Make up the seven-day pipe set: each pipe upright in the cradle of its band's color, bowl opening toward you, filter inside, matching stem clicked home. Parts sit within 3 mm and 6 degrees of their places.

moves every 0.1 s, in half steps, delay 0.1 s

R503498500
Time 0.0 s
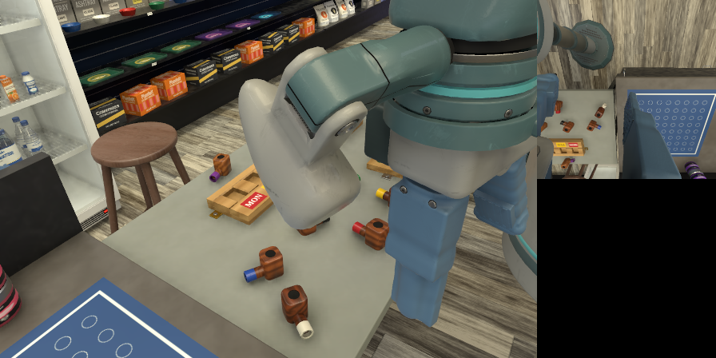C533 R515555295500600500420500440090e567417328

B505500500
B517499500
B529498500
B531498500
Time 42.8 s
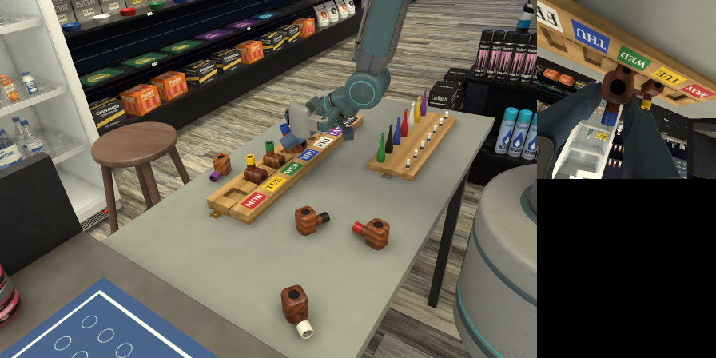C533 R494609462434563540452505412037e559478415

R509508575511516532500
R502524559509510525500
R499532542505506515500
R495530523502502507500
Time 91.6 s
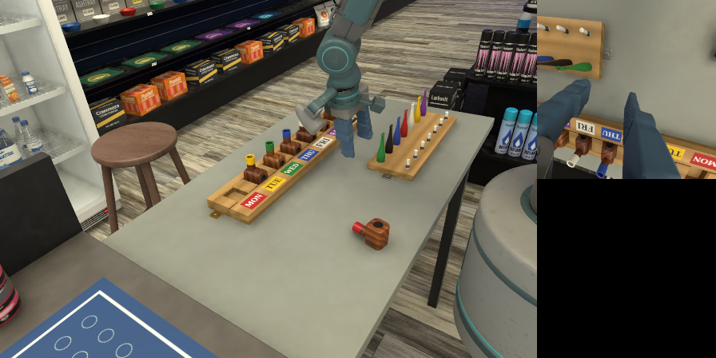C533 R531613447515598513431520431055e562471406

R499496392464506477500
R500496398464506480500
R501494400463506481500
R500494404463506481500
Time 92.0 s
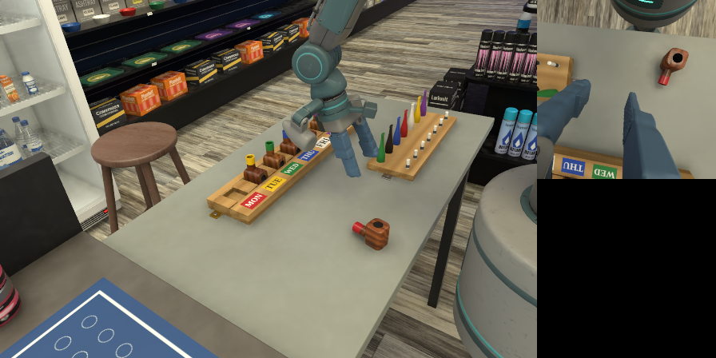C533 R531613424531594489431515430055e556473402

R500496409463508481500
R499498414463508481500
R499500422464508483500
R499504431466508484500
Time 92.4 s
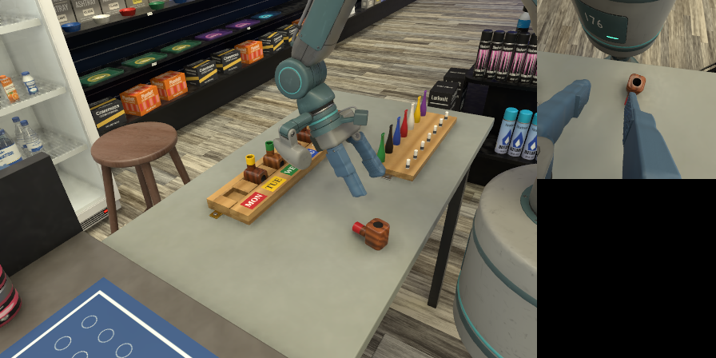C533 R530612406542583464429507430055e548478402

R501510443471508487500
R501514458478506491500
R502518474486504495500
R504518487
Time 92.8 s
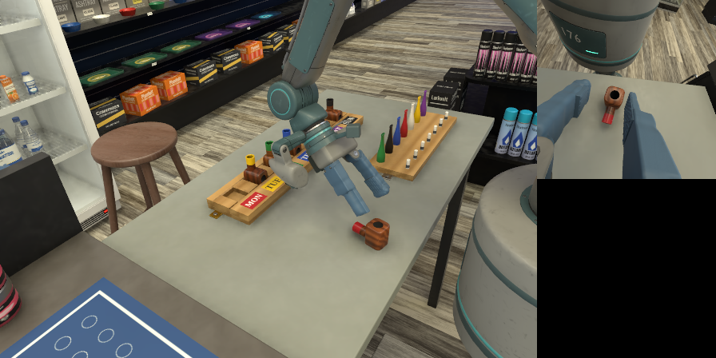C533 R530615395547572449426501433055e541486405

R503510494
R503502497
hold
hold
hold
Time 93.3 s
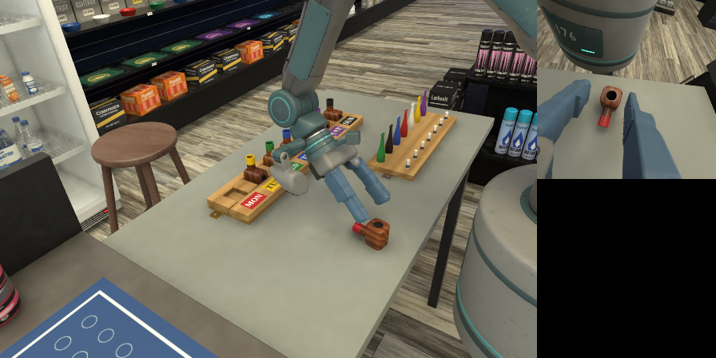C533 R530617394547570447425500433055e539489406

hold
R504498501
R506498503
hold
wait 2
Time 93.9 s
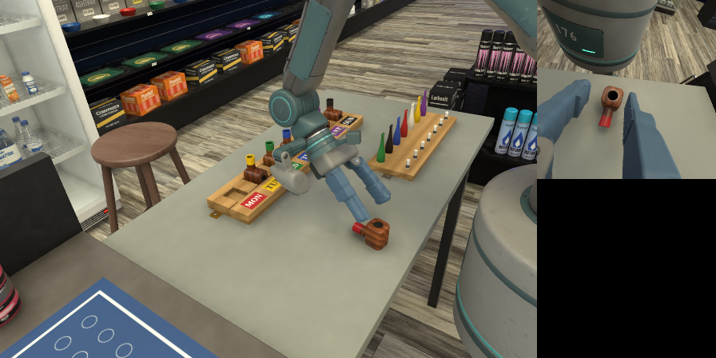C533 R530617395547571447425500433055e539489406

R503518500
R506538500500502500500
R506552500
R504556501
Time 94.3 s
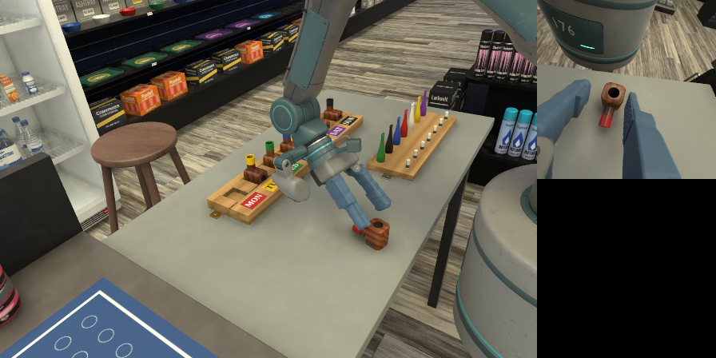C533 R531623395547570447425500434055e537492408

R504544498
R504526498
hold
hold
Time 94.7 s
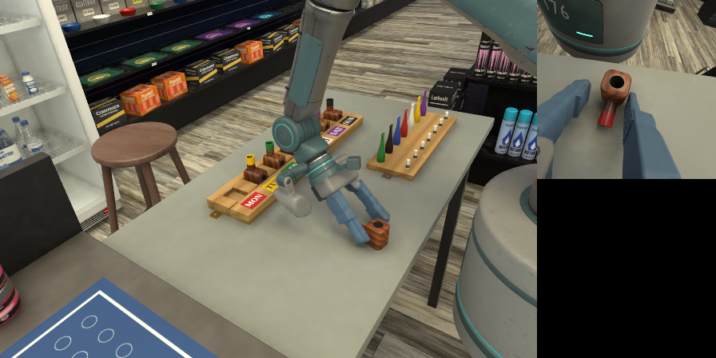C533 R531631395547570446425500434055e533499411

R500498500
hold
R503498500501500501460
R503498500501500501460
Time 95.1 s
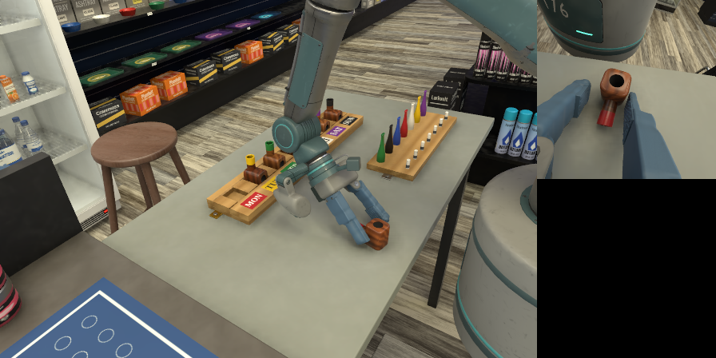C533 R531631395547570447425500434055e533499411

R503496500500500500460
R503498500500500500460
R503498500500500500490
R504498498500500500490
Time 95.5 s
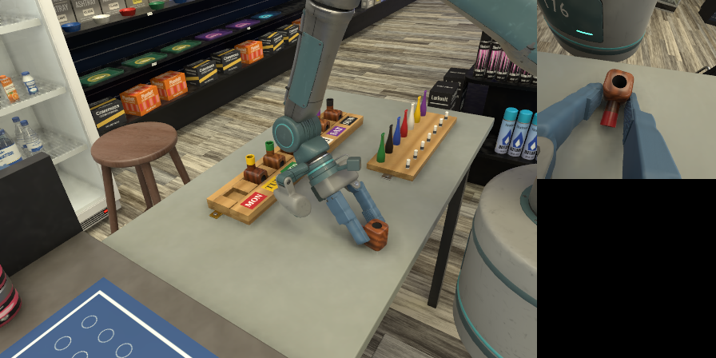C533 R531631395547571447425500434037e533499410

R503498500500500500490
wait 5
R501482499
R501466499501500501500
R499456501507500510500
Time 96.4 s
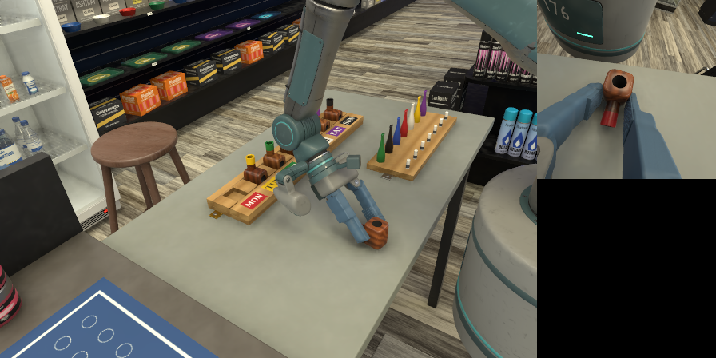C533 R531629395547571447425500434037e534498410

R492456506513500518500
R482462510518500525500
R472472515521500528500
R465482520522500529500
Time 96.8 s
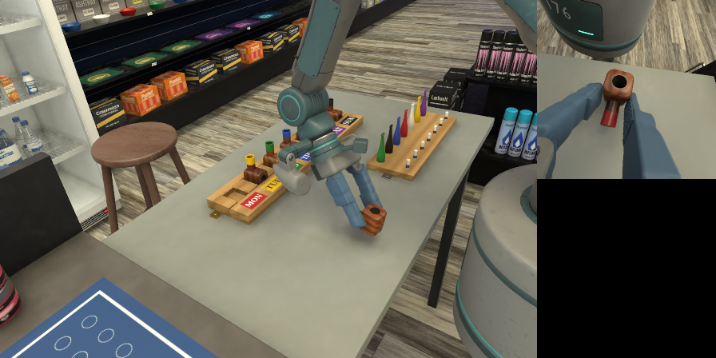C533 R528621396535582455425496434037e541486405

R461490521524498530500
R458492524524498530500
R455492524524498530500
R455492524525498532500
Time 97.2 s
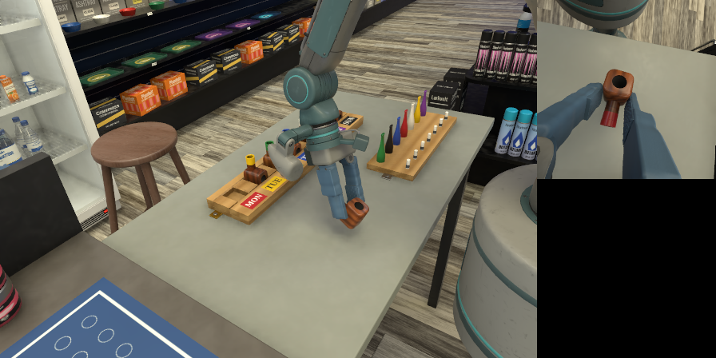C533 R518620401517594470427491432037e548477399

R455492524525498532500
R454490526524498530500
R453490527525498529500
R450490527528498529500
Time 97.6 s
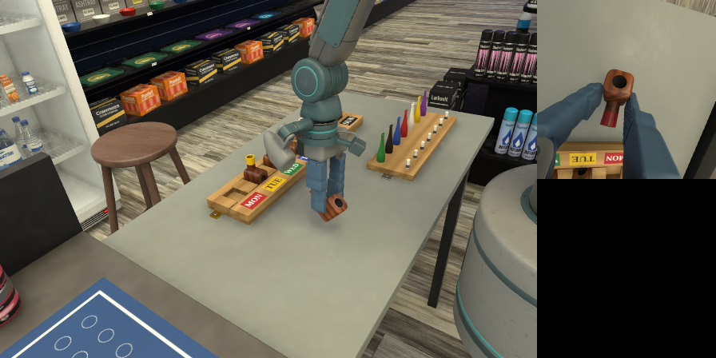C533 R508618406495599487431488429037e553472394

R450488527528496529500
R450488527525496529500
R453488527525498526500
R467490524520498519500
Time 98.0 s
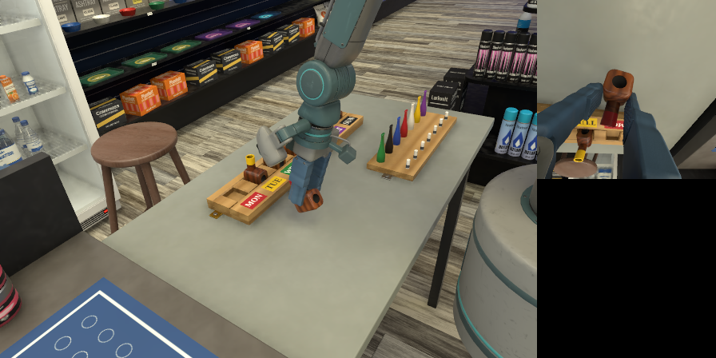C533 R497617412475597506435488425037e554470391

R479492513513498512500
R485494505507500510500
R486496503507500510500
R486496506507498510500
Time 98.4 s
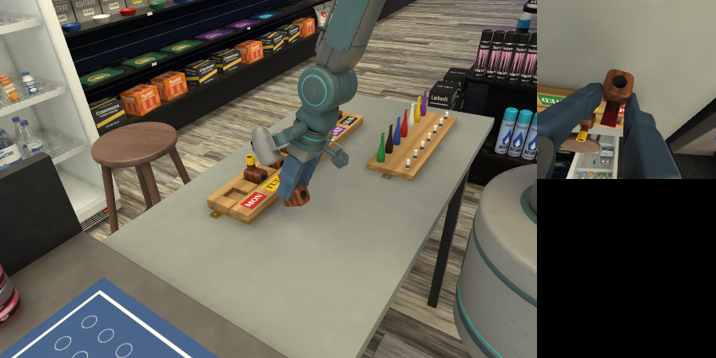C533 R491615415466593515437489423037e553470389

R486494509506498508500
R486494509507498507500
R474492516515498514500
R457490523523498522500
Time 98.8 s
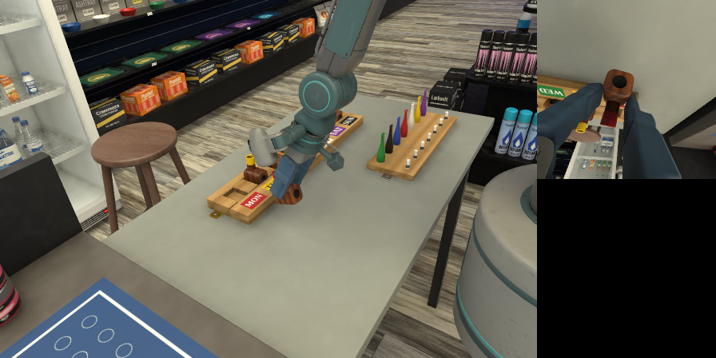C533 R488615417461590520438490422037e552471389

R449490529528498526500
R447494530529498525500
R453500527525498520500
R461506524520500516500
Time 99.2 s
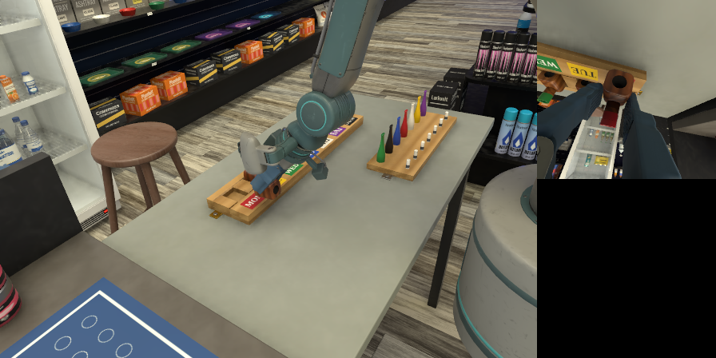C533 R476614423446577535441495419037e546475389

R475510518513500509500
R485512510
R493506504
hold
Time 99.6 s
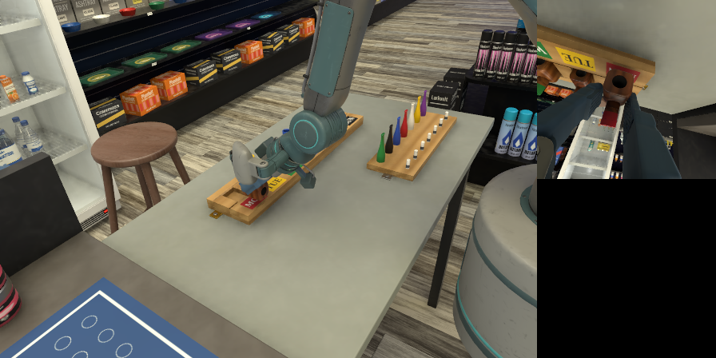C533 R471617426442571540442498419037e539481390

hold
hold
R503498500
R492498509
R461496530500500503500
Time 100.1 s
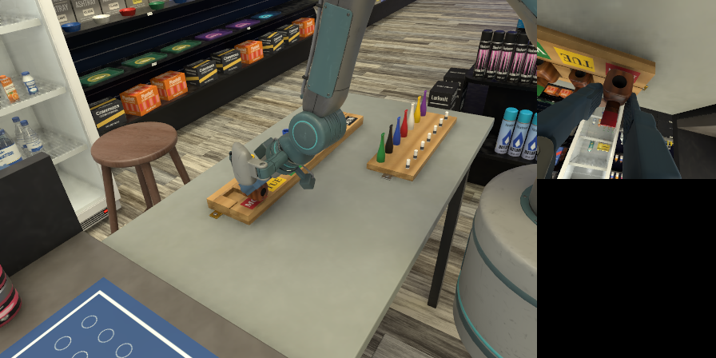C533 R470617426442571540442498419037e539482390

R442498544
R448504541
R464508527
R485510510
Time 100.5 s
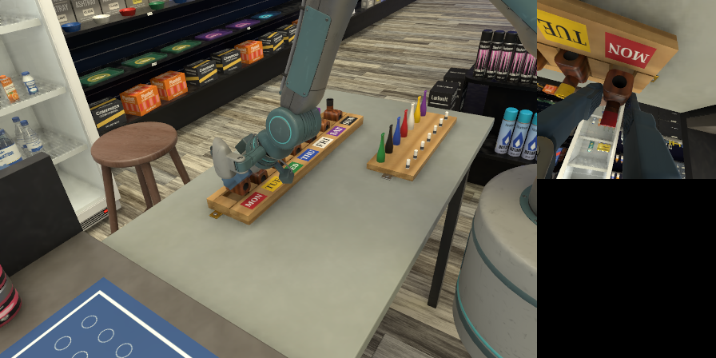C533 R459618435442571540442498419037e536486394

R499512501
R506516500
R504518501
R501516501
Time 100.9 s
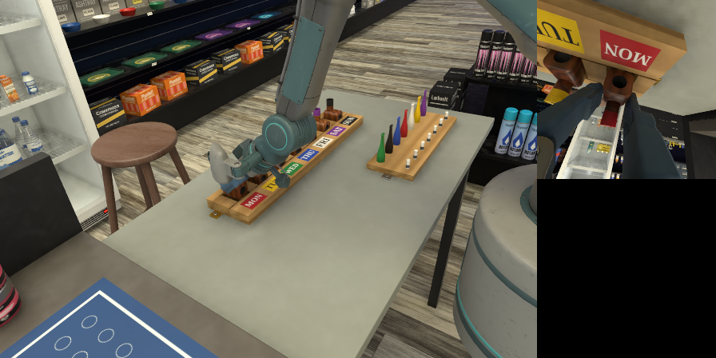C533 R458622435441570540442498419037e533489395

R501512499500502500511
R501506496
hold
R501496499
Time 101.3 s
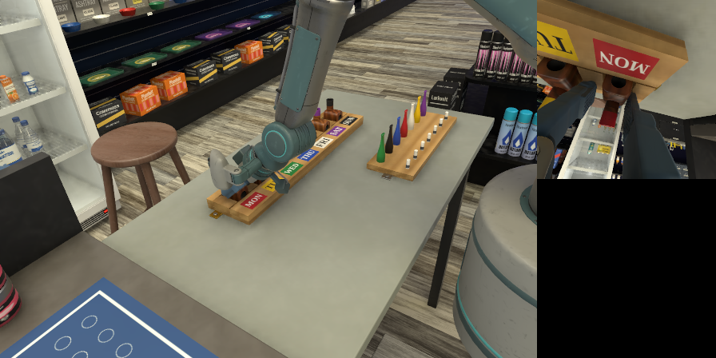C533 R458624435442570541441498419048e531492396

hold
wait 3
R507482496
R514464491500498500480
R531438488500496497500
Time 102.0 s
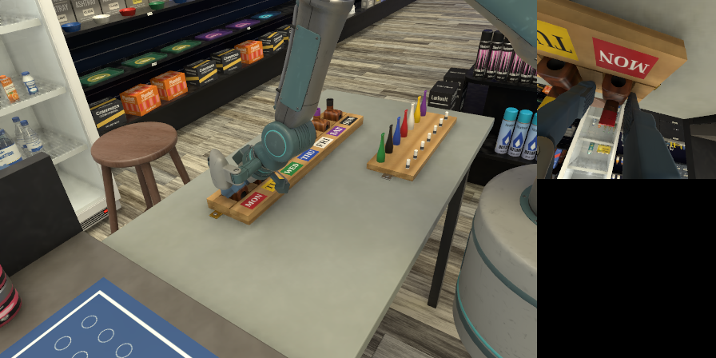C533 R458623435442570541441498419048e532491395

R552426488498496493500
R581438502495496487500
R604464515494494480500
R614484525491496475500
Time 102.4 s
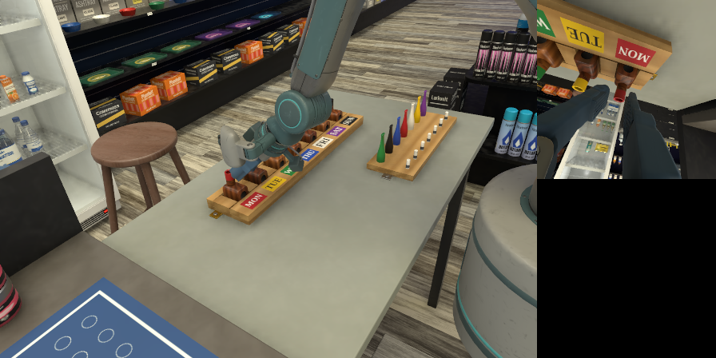C533 R469610433444573538443500418028e544478393

R617494527491498475500
R618498529491500475500
R620498530489500476500
R620498530489502476500
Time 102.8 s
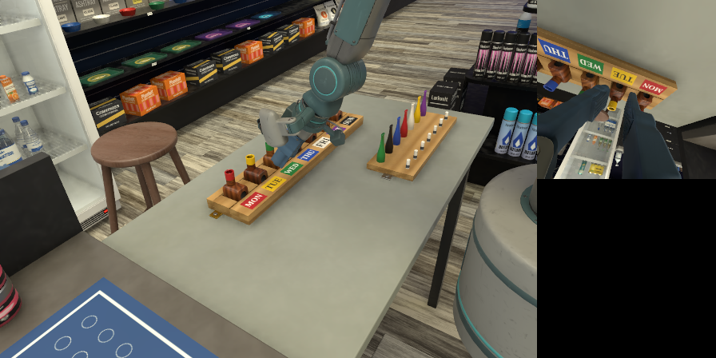C533 R492609439457584532446504416028e558470396

R623500530489504476500
R621500529488504478500
R623500530487504479500
R624502531487506479500
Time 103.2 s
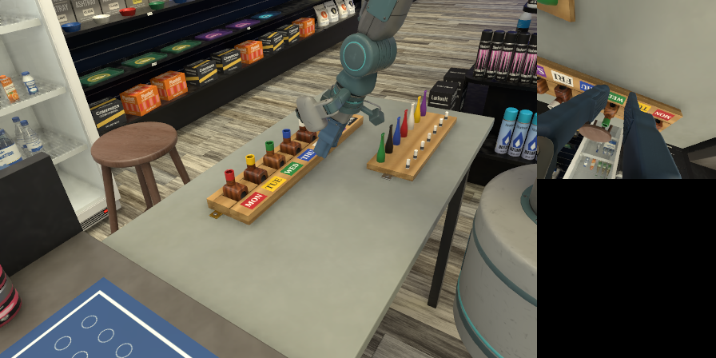C533 R517608444471592525445506416028e569465399

R627504531485506481500
R624500531485506481500
R621500529484508482500
R615512526481508479500
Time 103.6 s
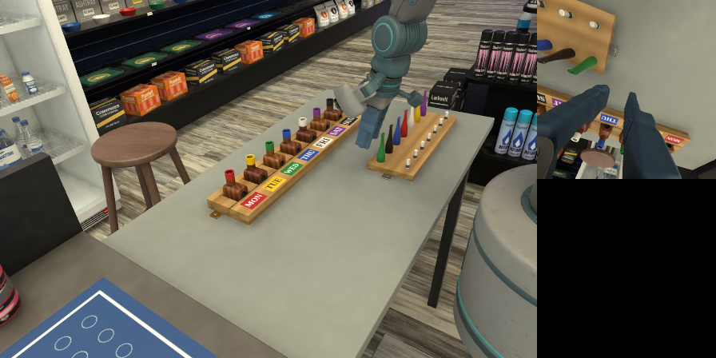C533 R542608450484597516443504418028e580463403

R607526523481508479500
R580542517482504484500
R548550510487500488500
R523544502
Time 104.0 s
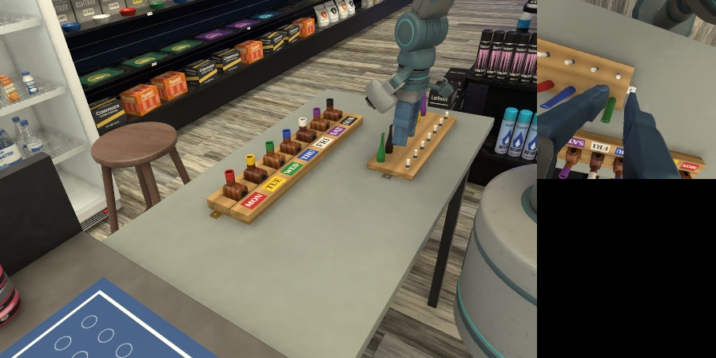C533 R563613455496600503440500420028e585466412

R508530500
R504512496
R503502497
hold
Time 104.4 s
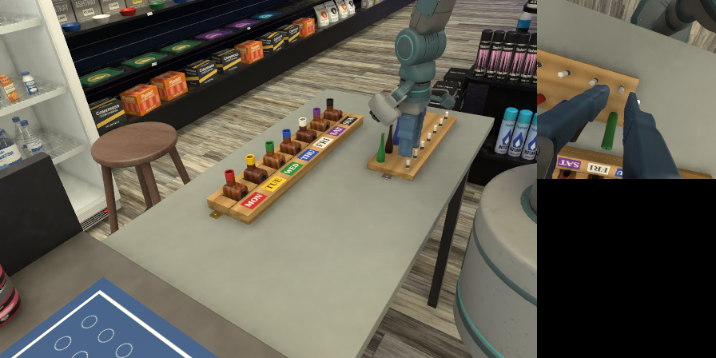C533 R566620456499600500440500420028e583470419

hold
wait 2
R497498497
hold
hold
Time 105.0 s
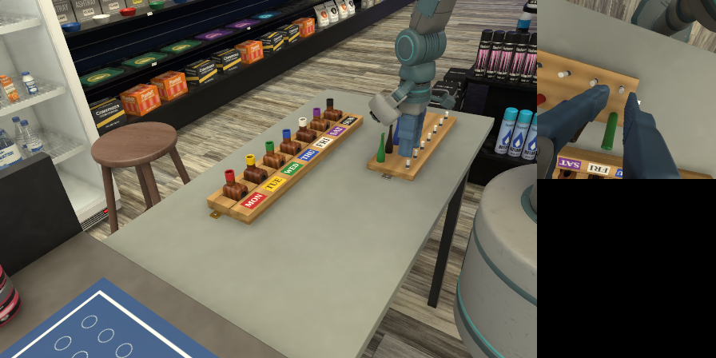C533 R566620456500600500440500420028e583470419

hold
R506504500
R509512503
R509522503
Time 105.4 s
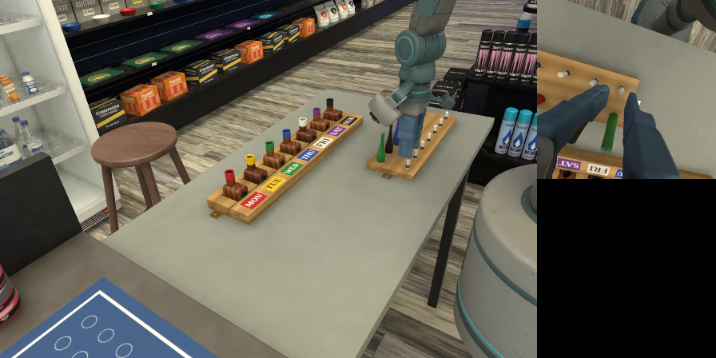C533 R566621456500600500440500420028e583470419

R503530500
R501530499
R500528497
R501518499
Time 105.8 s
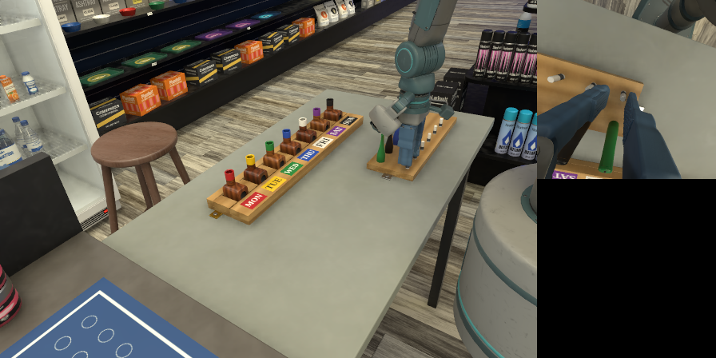C533 R567628457500600500440500420028e582474425

R503508500
hold
hold
R500498497
R500500497500500500472
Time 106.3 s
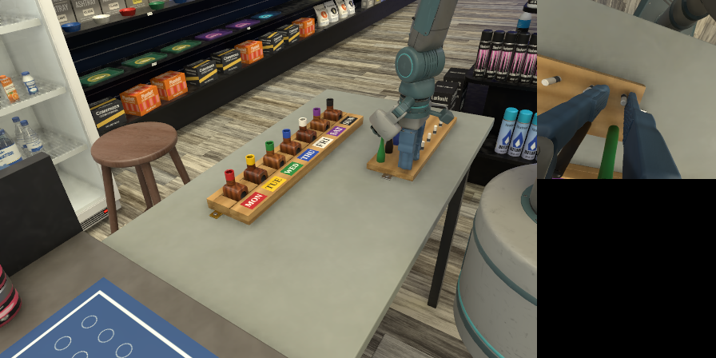C533 R567630457500600500440500420028e581476427

hold
hold
hold
hold
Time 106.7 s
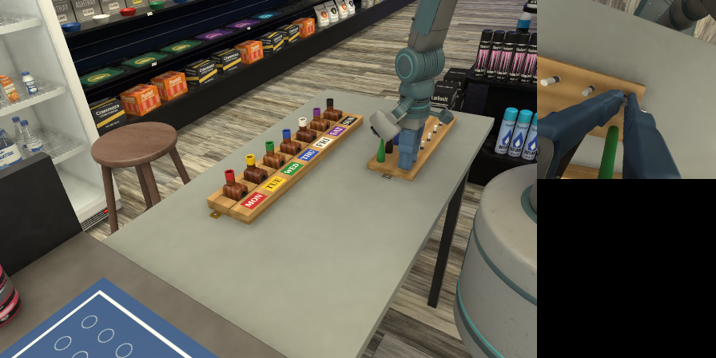C533 R567630457500600500440500420007e581476427

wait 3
R500482497
R497462497
R481438494
R459428491
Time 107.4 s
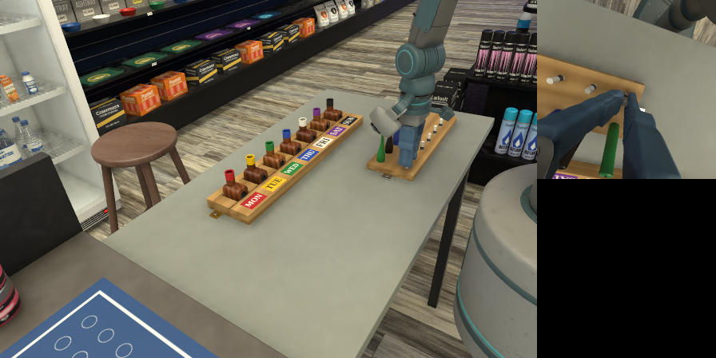C533 R567627457499600500440500420007e582474424

R426442485
R402464482497500500500
R389478481
R386482481497500503500
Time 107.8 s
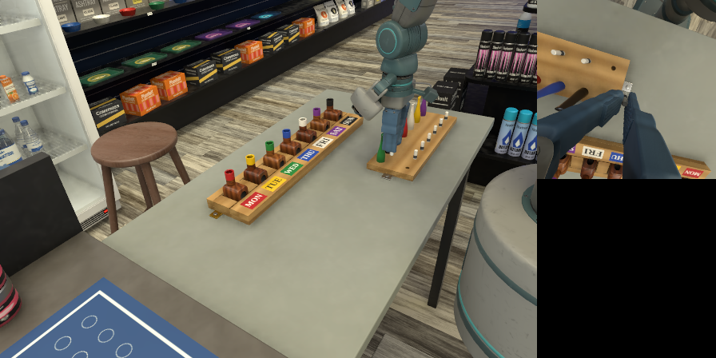C533 R553615454500600500440500420007e578469414

R386482478
R388480480
R388480480499500504500
R388482480
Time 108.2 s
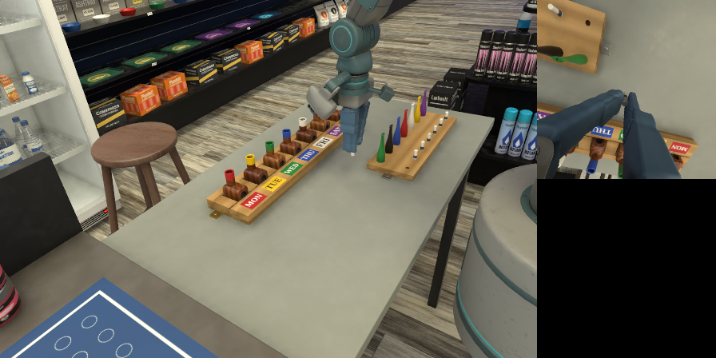C533 R529611451500600499440499420007e567470409

R388482480497500503500
R388480480
R389482481497500503500
R389482481
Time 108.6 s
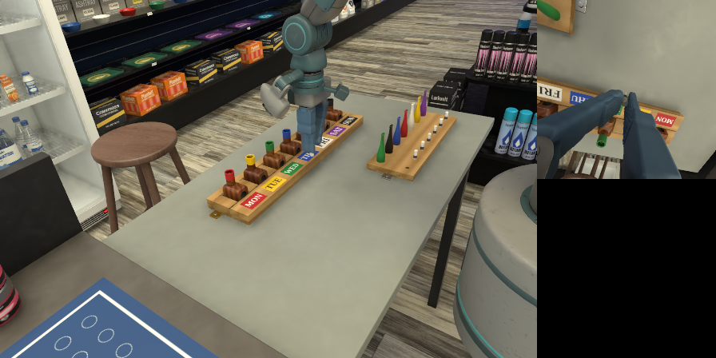C533 R505607447499600498440498420007e557474406

R389482481
R392480481499500504500
R393482482
R399486482
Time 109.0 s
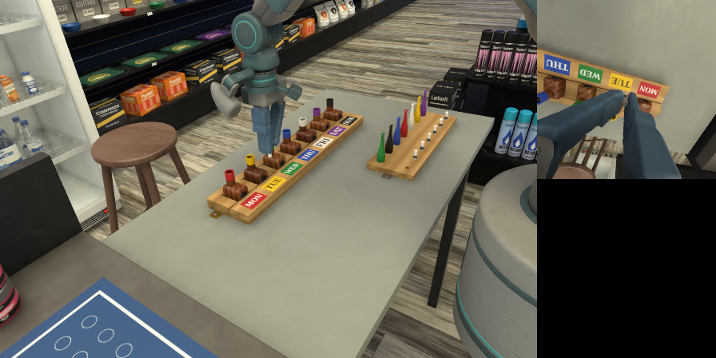C533 R481604443498600497440497420007e546481405

R413498484499500501500
R432508488
R462514494
R484514496
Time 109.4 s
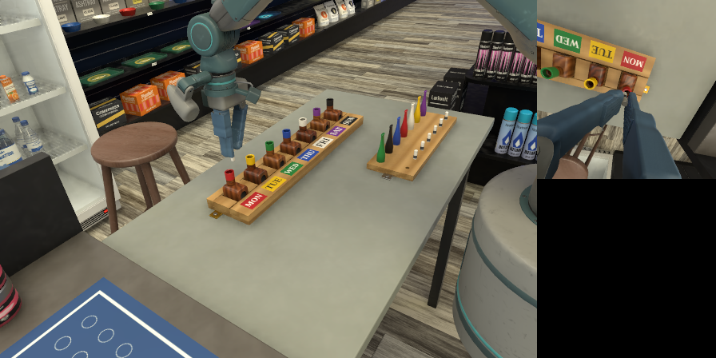C533 R461603439498600496440496420007e536491404

R499508499
hold
R503498500
hold
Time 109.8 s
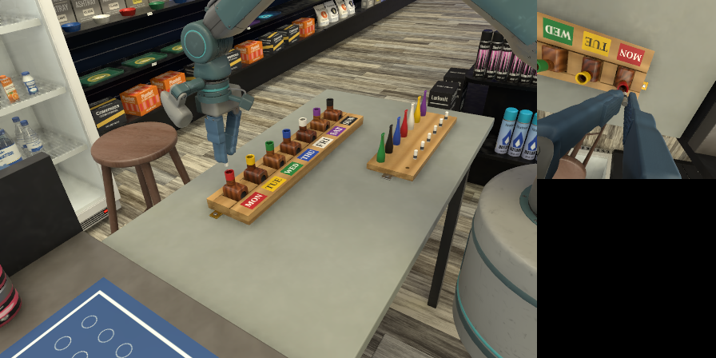C533 R459606439497600496440496420007e534493404

hold
hold
R504496501
R507496501
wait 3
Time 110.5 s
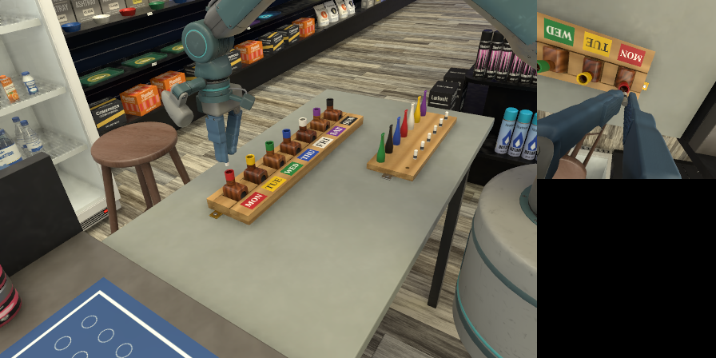C533 R459605439497600496440496420007e534493404

R504510498
R506522500503500500500
R506528500
R504522498
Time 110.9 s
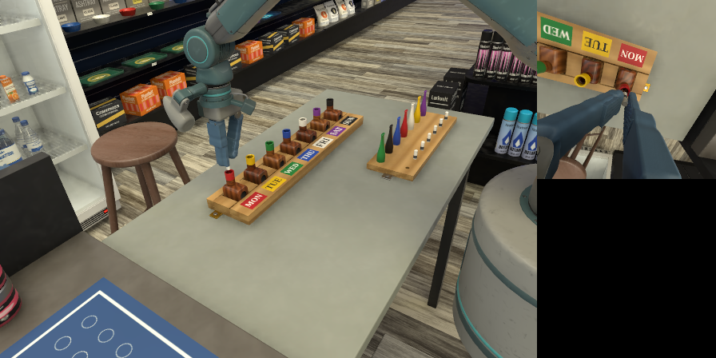C533 R460609439498600497440496420007e534494404

R503518500
R503514500500500503510
R501506499500500500509
R501500499500500500500
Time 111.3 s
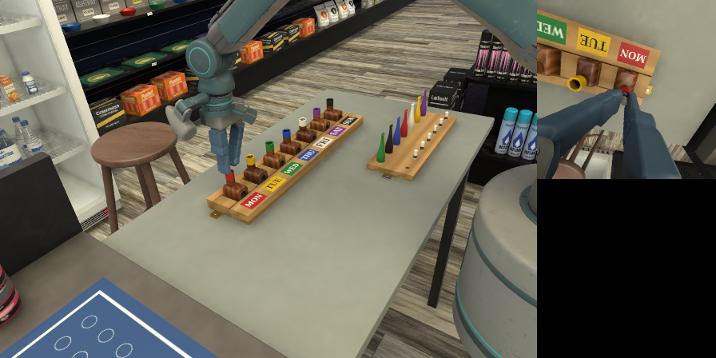C533 R460613439497600497440496420016e532496405

hold
hold
hold
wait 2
R503480497
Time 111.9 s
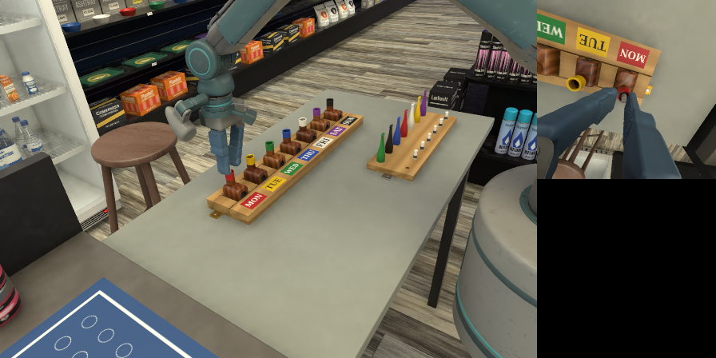C533 R460613439497600498440496420016e532496405

R508466500500500500505
R538460506
R571464515
R597476522
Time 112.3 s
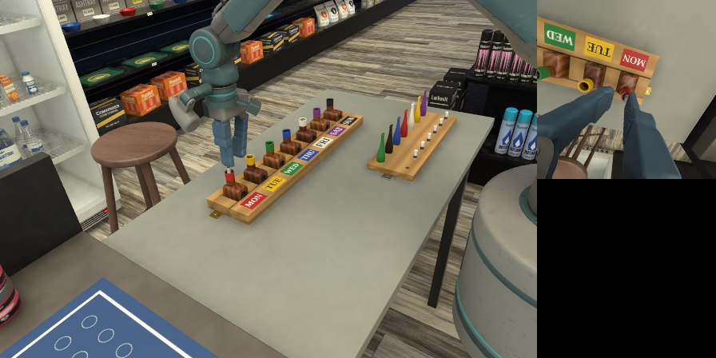C533 R464608440497600498440497420021e535492404

R608488528501500499500
R614496527
R614498527
R614498527
